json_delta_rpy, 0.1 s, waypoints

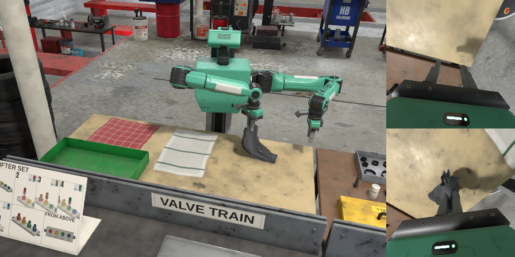R 450 154 177, 4 0 -100, -77 -64 -3, 9. L 419 481 117, 0 0 -100, -99 10 0, 48. Base. Camera 1993 -60 1094, -85 -5 -52, -6 100 1

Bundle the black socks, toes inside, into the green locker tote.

{"right": {"position": {"x": 18.5, "y": -62.5, "z": 56.9}, "rotation": {"roll": -0.4, "pitch": -0.9, "yaw": 2.2}, "grip": 0.07}, "left": {"position": {"x": -0.4, "y": -0.2, "z": 0.1}, "rotation": {"roll": 0.3, "pitch": 0.6, "yaw": -0.6}}, "base": {"forward": -0.1, "left": -0.1, "turn_left": 0.0}}
